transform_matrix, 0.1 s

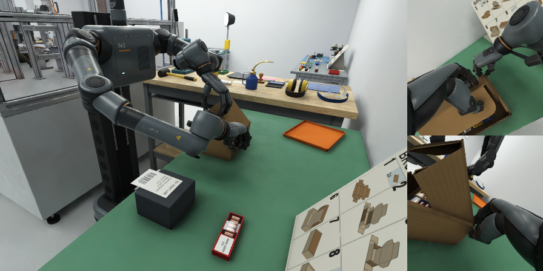R 681 -67 887, 10 37 -92, 25 89 38, 6, tips 16 35 124, 25 59 126, 6 58 125, -14 58 121. L 564 -43 990, -5 -11 -99, -99 -9 6, 43, tips 17 -20 123, 26 -77 125, 6 -82 124, -16 -83 121. Base. Camera 948 -728 1275, -47 76 -44, 84 54 3
right matrix: -0.962 0.254 0.100 0.681 0.273 0.888 0.370 -0.067 0.005 0.383 -0.924 0.887; gripper: 0.006; thumb: 0.016 0.035 0.124; index: 0.025 0.059 0.126; middle: 0.006 0.058 0.125; ring: -0.014 0.058 0.121
left matrix: 0.100 -0.994 -0.050 0.564 -0.989 -0.094 -0.110 -0.043 0.105 0.061 -0.993 0.990; gripper: 0.043; thumb: 0.017 -0.020 0.123; index: 0.026 -0.077 0.125; middle: 0.006 -0.082 0.124; ring: -0.016 -0.083 0.121
base: 0.000 0.000 0.000

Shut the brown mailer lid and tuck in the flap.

right matrix: -0.962 0.254 0.098 0.680 0.272 0.888 0.370 -0.067 0.007 0.383 -0.924 0.885; thumb: 0.016 0.036 0.124; index: 0.025 0.058 0.125
left matrix: 0.087 -0.993 0.074 0.565 -0.991 -0.093 -0.094 -0.041 0.100 -0.065 -0.993 0.980; gripper: 0.025; thumb: 0.017 -0.028 0.122; index: 0.026 -0.070 0.124; middle: 0.006 -0.071 0.123; ring: -0.015 -0.074 0.121
